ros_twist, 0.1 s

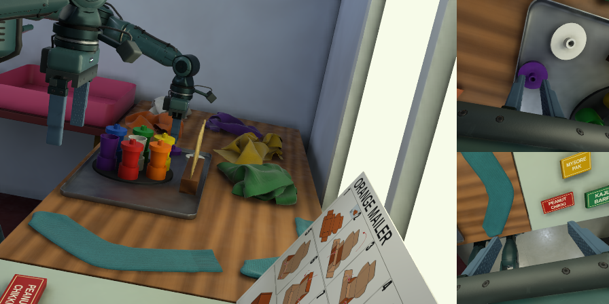R 378 -381 1033, 0 0 -100, 0 -100 0, 110. L 478 422 828, 0 0 -100, 2 -100 0, 26. Base. Camera 610 -1282 1292, 2 96 -27, 98 3 18

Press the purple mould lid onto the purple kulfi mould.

right_twist: {linear: {x: 0.000, y: 0.000, z: 0.000}, angular: {x: 0.00, y: 0.00, z: 0.00}}
right_gripper: {position: 0.110}
left_twist: {linear: {x: 0.001, y: 0.000, z: -0.052}, angular: {x: 0.00, y: 0.00, z: 0.00}}
left_gripper: {position: 0.026}
cmd_vel: {linear: {x: 0.000, y: 0.000}, angular: {z: 0.00}}
